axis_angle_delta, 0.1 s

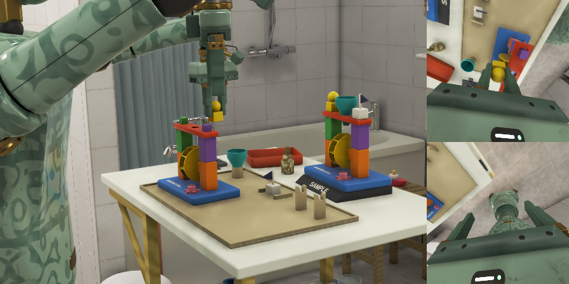R 411 14 339, 0 0 -100, 0 -100 0, 110. L 439 518 207, 1 0 -100, -90 -44 -1, 27. Base. Camera 342 -1116 485, 5 98 -21, 100 -6 -4

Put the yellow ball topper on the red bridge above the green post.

right position: 0.0 0.0 0.0; rotation: -0.17 -0.99 0.02 0.1
left position: -4.0 2.8 2.5; rotation: 0.12 0.82 -0.55 0.9; gripper: 0.0
base: 0.0 0.0 0.0
